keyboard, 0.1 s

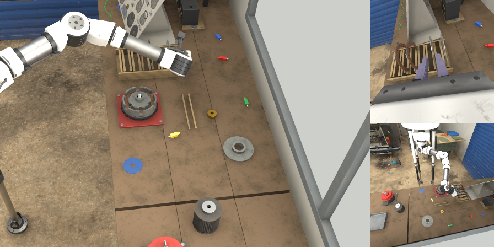R 31 1350 1428, -14 56 82, 99 1 16, 20. Base. Camera 2274, 5 78 63, 100 -6 0

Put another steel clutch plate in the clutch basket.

-
